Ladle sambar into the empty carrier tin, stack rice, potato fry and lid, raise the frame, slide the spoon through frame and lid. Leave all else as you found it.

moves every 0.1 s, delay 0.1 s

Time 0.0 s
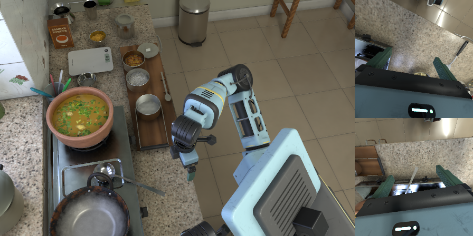C555 R513772391501600500536500407110e557732452 L520761309500600500536500407110e564727249

hold
B500499499
B499497497
B498494494
B497490492
B496486489
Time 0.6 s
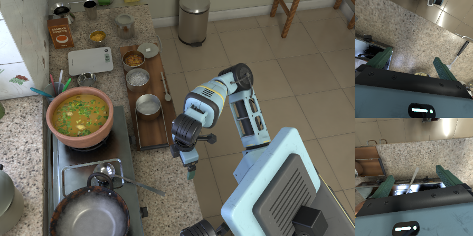C555 R514772393501600500535500406110e558732454 L520761311500600501535501406110e563727251

B494483486
B493481483
B493478480
B492476478
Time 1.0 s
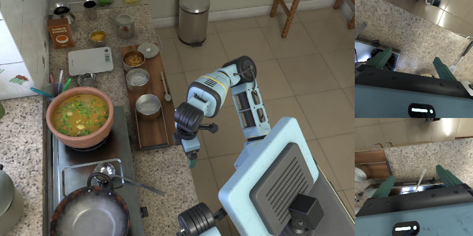C555 R516772405501600500532500405110e563732464 L519761323500600500531500405110e560727260

B491473476
B490470474
B489468472
B488467471
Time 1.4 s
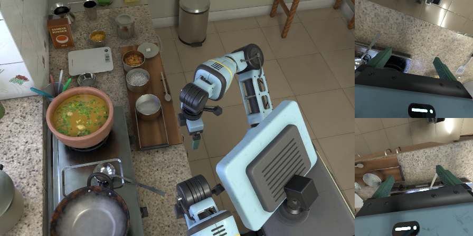C555 R521772425501600500525500403110e572732480 L518761342500600501524500403110e554727277

B488465469
B487464468
B487463467
B487462466
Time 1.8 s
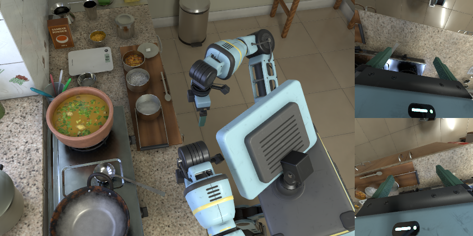C555 R531772453501600500515500401110e589732506 L519761371500600500514500401110e548727306

B487461465
B486460465
B486460465
B486461465
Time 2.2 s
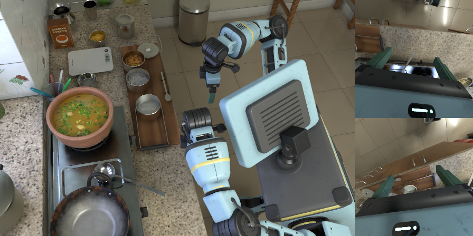C555 R541772477501600500505500400110e602732521 L522761396500600500505500400110e545727326

B486462466
B487462467
B488463468
B488465468
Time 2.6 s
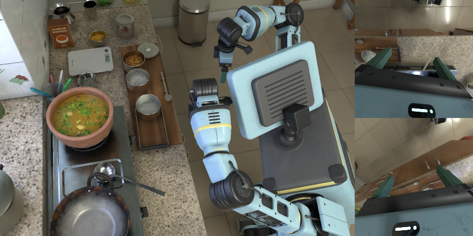C555 R556772502501600500495500400110e621732540 L529761424500600500495500400110e544727352

B488466470
B489468472
B490470474
B490472475
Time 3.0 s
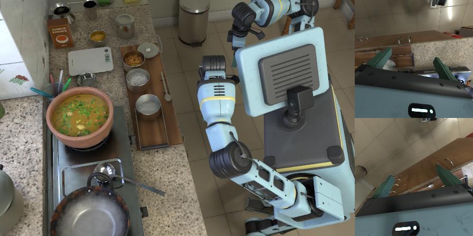C555 R572772523501600500486500401110e640732555 L537761448500600500486500401110e546727374

B491474477
B492477480
B494480482
B495483485
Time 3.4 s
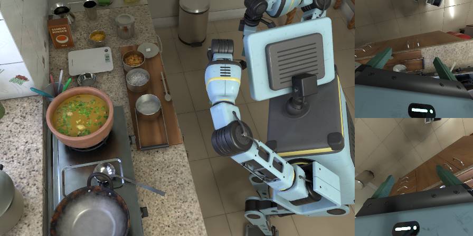C555 R586772540500600500479500402110e657732567 L546761468500600500478500402110e549727395

B496486488
B496489491
B497492493
B498496496
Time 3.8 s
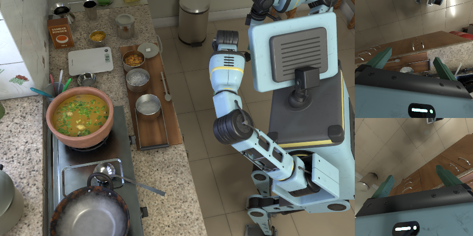C555 R592772547501600500476500403110e663732571 L550761476500600500475500403110e550727401

hold
hold
hold
hold
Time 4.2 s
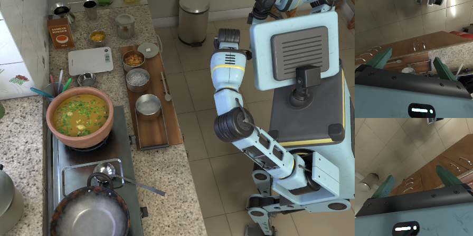C555 R593772548501600500475500403110e664732572 L550761477500600500474500403110e551727402

hold
hold
L498501499500501500500
L495502499501502501500
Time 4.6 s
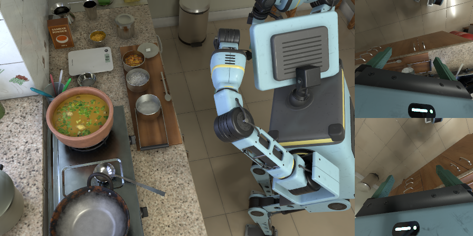C555 R593772548501600500475500403110e665732572 L551761477500600500474500403110e551727403

L491503498502503502500
L487504497503505502500
L483506496503508503500
L479507495504509504500
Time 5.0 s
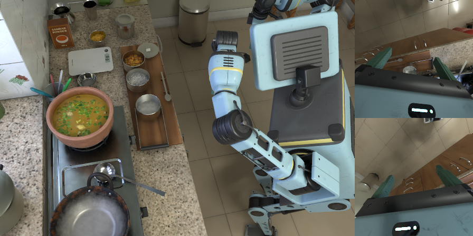C555 R593772548501600500475500403110e665732572 L547763476498600503470502405110e549728400

L475509494504510505500
L471510492504512506500
L468512491504514508500
L465513489505515509500e487519479
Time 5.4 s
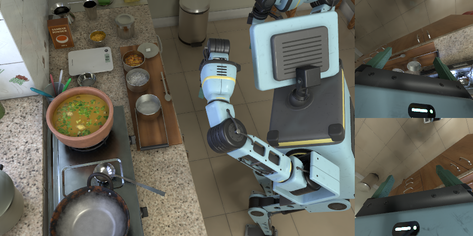C555 R593772548501600500475500403110e665732572 L535767474491599511452505412110e544734393

L463515487504516510500e487521477
L461516484503517512500e488522475
L460517482502518514500e489523474
L458518479501519515500e491524471
